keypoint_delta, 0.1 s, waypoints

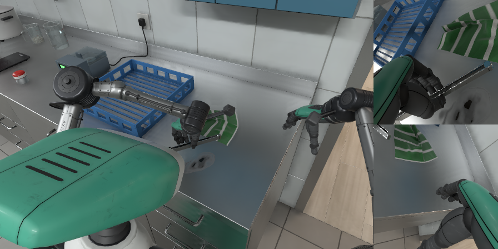R 301 528 519, 0 100 0, -37 0 93, 96, tips 15 -12 123, 21 106 124, 4 106 126, -13 107 122, -28 104 102. L -23 579 572, -1 100 0, 33 0 -94, 7, tips 15 -32 124, 21 -54 125, 3 -55 124, -13 -65 121, -28 -52 109. Camera 652, -4 66 75, 100 7 0

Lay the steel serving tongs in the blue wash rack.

R500500500501500500499500500t500500500i500500500m500500500r500500500 L500499500497500508502500494t502487497i500510496m500504498r500499500l501499500
